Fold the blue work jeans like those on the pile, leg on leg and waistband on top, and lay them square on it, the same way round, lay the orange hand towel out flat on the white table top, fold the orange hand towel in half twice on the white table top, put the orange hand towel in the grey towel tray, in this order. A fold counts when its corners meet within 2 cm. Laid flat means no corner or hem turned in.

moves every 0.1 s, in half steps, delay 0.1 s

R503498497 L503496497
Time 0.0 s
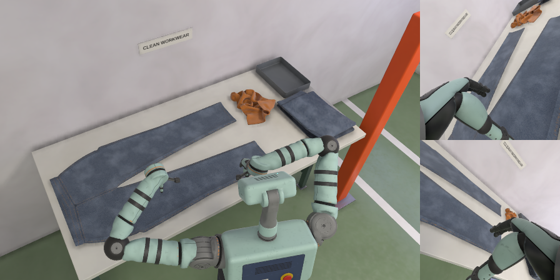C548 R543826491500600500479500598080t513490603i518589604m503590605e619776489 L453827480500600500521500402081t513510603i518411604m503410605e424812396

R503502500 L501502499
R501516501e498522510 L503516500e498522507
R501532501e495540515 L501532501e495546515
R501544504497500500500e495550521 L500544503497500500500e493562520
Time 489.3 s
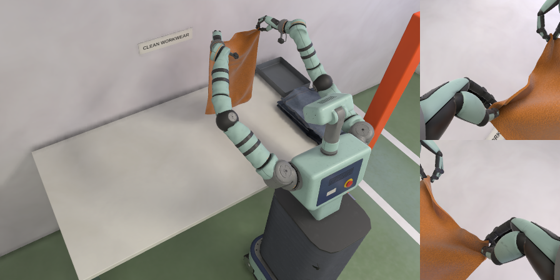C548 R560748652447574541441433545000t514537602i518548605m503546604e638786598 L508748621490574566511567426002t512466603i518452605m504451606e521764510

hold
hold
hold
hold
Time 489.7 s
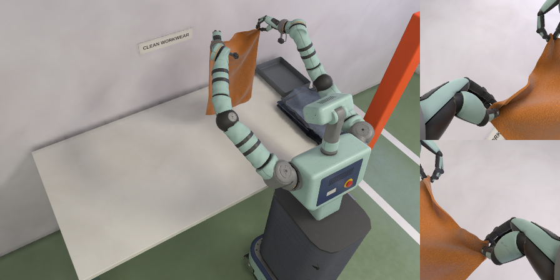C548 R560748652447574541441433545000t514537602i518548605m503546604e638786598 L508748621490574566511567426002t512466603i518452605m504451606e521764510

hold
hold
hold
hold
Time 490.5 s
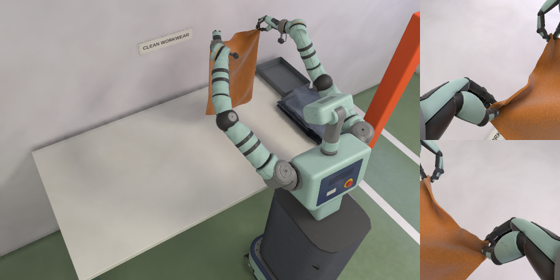C548 R560748652447574541441433545000t514537602i518548605m503546604e638786598 L508748621490574566511567426002t512466603i518452605m504451606e521764510

R483500510505504506500 L480500508507496502500
R478504515507504507500 L473504511510496502500
R477508516508506509500 L468510513513494502500
R475514517509506510500 L465512513513492502500
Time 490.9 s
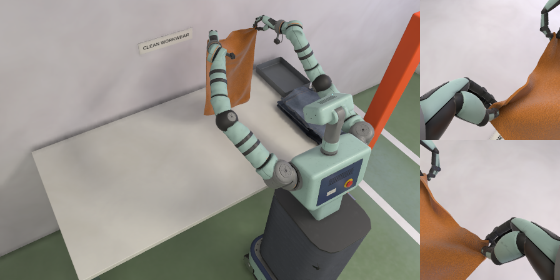C548 R557748654446572544444430545000t514537602i518548605m503546604e636786597 L504748623488571569512570430002t512466603i518452605m504451606e521766511

R476516519509506510500 L468516513513494502500
R481520517507506510500 L473520511511494503500
R482528516507506507500 L474528510511494503500e495516510
R484536515507506507500 L477534510510494502500
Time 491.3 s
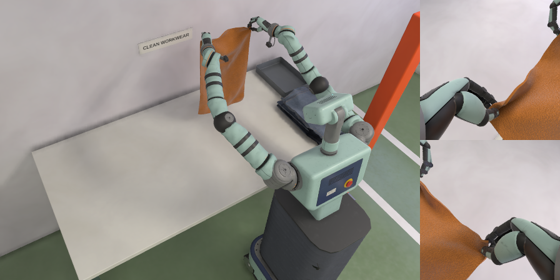C548 R550753660443564551452423543000t514537602i518548605m503546604e634789597 L494753627483564575514577438002t512466603i518452605m504451606e519770513

R490542509505506506500 L483538508507492502500m500507496
R497542503504506504500 L494542503506494503500
R506542495501504501500 L507542493501498501500t503485494
R509542486497500497500 L513544485496500498500
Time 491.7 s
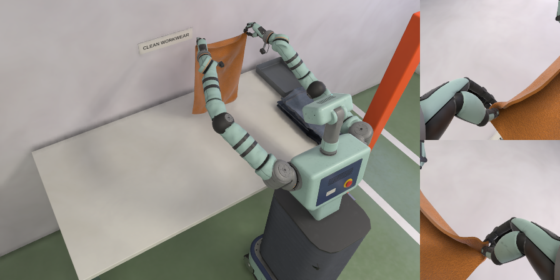C548 R547762663443559556458420542000t514537602i518548605m503546604e633798598 L489762630479559578516581443002t512466603i518452606m503451606e518771512

R511540482496498496500 L514542479493500498500
R514538479496498496500 L515540478493500498500
R515536478496498496500 L517538477493502498500
R517534477495496494500 L518534475493504498500
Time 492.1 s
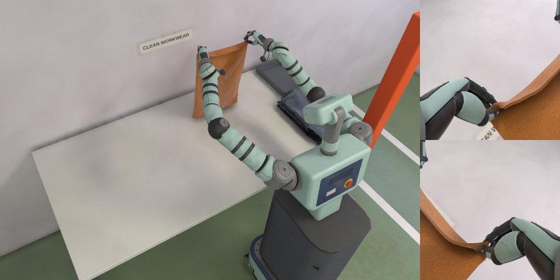C548 R548772660444562555455422543000t514537602i518548605m503546604e636809600 L491772627479562575517578440002t512466603i518452606m503451606e513775507

R518532473495496494500 L520532471493506498500
R521530470493496495500 L520532468493506498500
R521528467495496494500 L521530467493504498500
R521528467495494494500 L523530466493504498500
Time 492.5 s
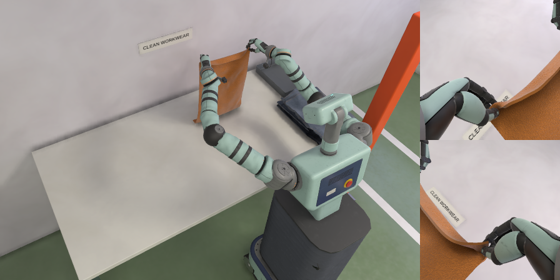C548 R552780654445566551451425545000t514537602i518548605m503546604e639818602 L495780621483566573515575436002t512466603i518452606m503451606e509777500

R521528467495494494500 L524530467492504500500e493498474
R521528467495496494500 L523530469492504500500
R521528467495496494500 L521528467493506498500
R520528468495496494500 L521528467492506497500
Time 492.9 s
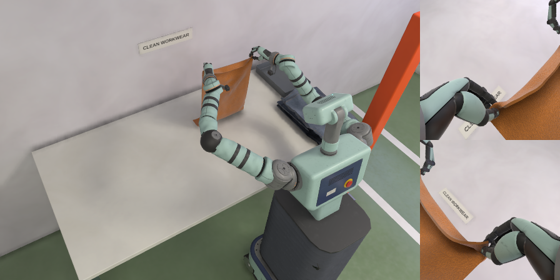C548 R556787647446570547447429546000t514537602i518548605m503546604e642825602 L499787614485570570514571431002t512466603i518452606m503451605e506778493

R518528470495496494500 L520530468492504497500
R520528468495496494500 L520530468492504500500
R520528468495494494500 L521528470492504500500
R520528471495494494500 L521528470493506498500
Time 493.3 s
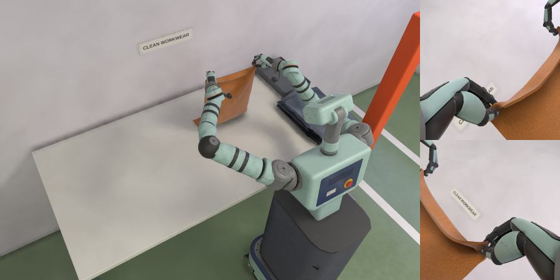C548 R560794639448574543442433546000t514537602i518548605m503546604e645832601 L503794606488574566513567427002t512466603i518452605m503451605e504779486

R521528470495496494500 L521528470492506500500
R520528468495496494500 L521528470492504500500
R518528470493494493500 L523528469492504500500
R521528470493494493500 L520528468490506498500
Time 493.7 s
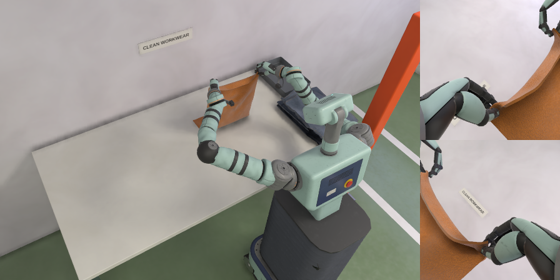C548 R564801633450578538438437547000t514537602i518548605m503546604e648838600 L507801600491578562510563423002t512466603i518452605m503451605e503780481

R521528470495496494500 L520528468492506497500
R521528470496496493500 L520528468493504498500
R518524473496496493500 L518524473493504501500
R514520477496496496500 L517520477494504500500
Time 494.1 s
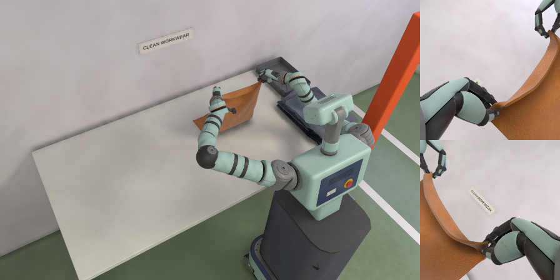C548 R568809626453582533433442546000t514537602i518548605m503546604e651843599 L511808593494581558508558419002t512466603i518452605m503452605e503781476

R511514482497496497500 L514514482496502498500
R510508488497498497500 L510508488496502498500
R507502493 L507504493
hold
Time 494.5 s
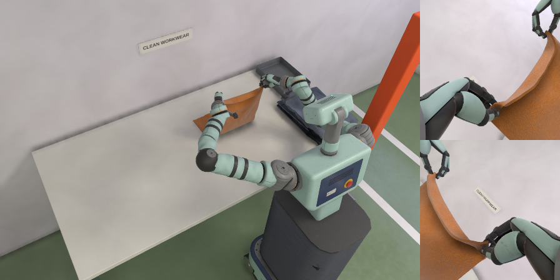C548 R571813622454584530430445546000t514537602i518548605m503546604e653846598 L514813589496583555507555417002t512466603i518452605m503452605e502782473

hold
L504496499
hold
hold
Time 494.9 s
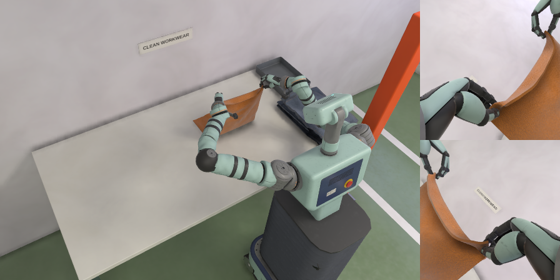C548 R571813622454584530430445546000t514537602i518548605m503546604e653846598 L514813588496584555507555417002t512466603i518452605m503452605e502782473

hold
hold
L504496499
hold
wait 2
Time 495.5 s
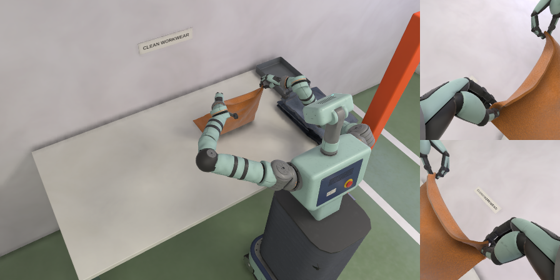C548 R571813622454584530430445546000t514537602i518548605m503546604e653846598 L514813588496584555507555417002t512466603i518452605m503452605e502782473

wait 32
R503496500 L503496500
R501496501 L503496503 B499501500
R503498503 L503496503 B498501500
R501496504 L503496503 B497501500
R501496507 L503496506 B496501500
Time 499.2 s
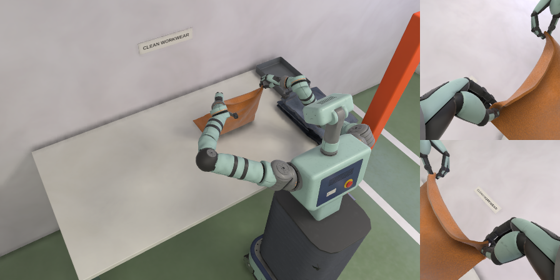C548 R571813622455584530430445546000t514537602i518548605m503546604e653846598 L514813589496584555507555417002t512466603i518452605m503452605e502782473

R502496509 L501496510 B495502500
R502496511 L501496513 B494503500
R499496514 L499496514e503492521 B493503500
R499496514 L499498514 B492503500
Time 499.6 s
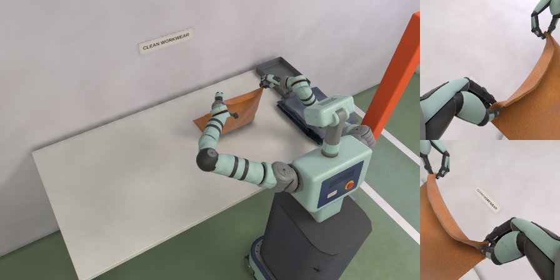C548 R571813622455584530430445546000t514537602i518548605m503546604e654845596 L514813589496584555507555417002t512466603i518452605m503452605e503782473

R501496516 L501496516 B491503500
R501496518 L501496518 B490504500
R499496523 L499496520 B489504500
R498496521 L498496521 B488504500
